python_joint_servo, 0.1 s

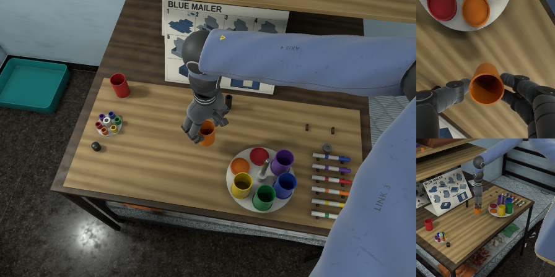R joints 104 36 -118 107 -67 4 34, 738 -191 922, 2 0 -100, -59 81 -1, 46, tips 0 -34 176, 15 33 178, -15 34 178. Torso joints 738. Base. Camera 268 -207 1797, 44 1 -90, 0 -100 -1
arm.servo_j([1.818, 0.625, -2.066, 1.873, -1.175, 0.069, 0.589])
arm.gripper.move(0.046)
arm.move_thumb(0.000, -0.034, 0.176)
arm.move_index(0.015, 0.033, 0.178)
arm.move_middle(-0.015, 0.034, 0.178)
torso.move(0.738)
base.move(0.000, 0.000, 0.000)

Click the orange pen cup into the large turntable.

arm.servo_j([1.843, 0.725, -2.081, 1.972, -1.198, 0.050, 0.631])
arm.gripper.move(0.031)
arm.move_thumb(0.000, -0.016, 0.172)
arm.move_index(0.015, 0.018, 0.174)
arm.move_middle(-0.015, 0.020, 0.175)
